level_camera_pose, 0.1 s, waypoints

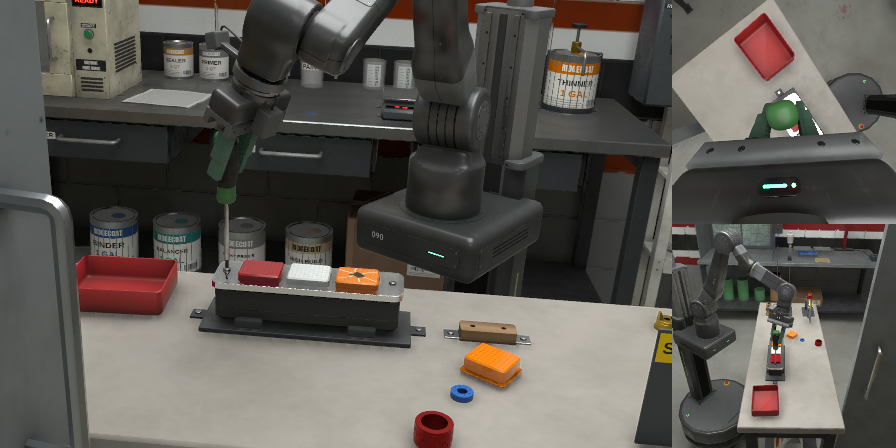R -134 313 1023, -32 92 23, 56 -1 83, 32. Base. Camera 546, 2 36 93, 100 -5 0
R467578506468592523556499583032 B500500500

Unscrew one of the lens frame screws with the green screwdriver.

R467579506463592514531498595000 B500499500
